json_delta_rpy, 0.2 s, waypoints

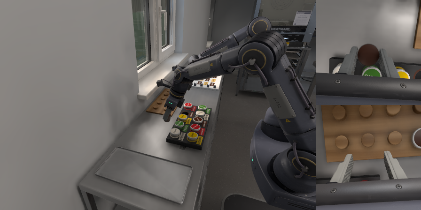R 596 -193 79, 42 0 -91, 1 -100 0, 54. L 577 34 88, 34 1 -94, 1 -100 -1, 38. Base. Camera 335 729 556, 33 -81 -49, -93 -37 -3

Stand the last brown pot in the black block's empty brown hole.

{"right": {"position": {"x": 11.8, "y": -43.9, "z": 0.0}, "rotation": {"roll": -0.2, "pitch": -0.2, "yaw": 0.1}}, "left": {"position": {"x": -19.6, "y": -52.6, "z": 0.2}, "rotation": {"roll": -0.1, "pitch": 0.0, "yaw": -0.3}, "grip": 0.32}, "base": {"forward": 0.0, "left": -0.2, "turn_left": 0.0}}
